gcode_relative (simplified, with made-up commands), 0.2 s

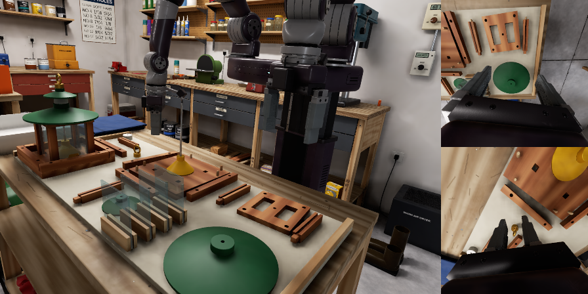R 417 -191 917, 0 0 -100, 54 84 0, 32. L 382 345 1047, 0 0 -100, 0 100 0, 94. Base. Camera 810 690 1175, -58 -75 -31, -80 59 7

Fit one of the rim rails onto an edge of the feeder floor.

T1 G91 G1 X3.0 Y-7.9 Z-1.8
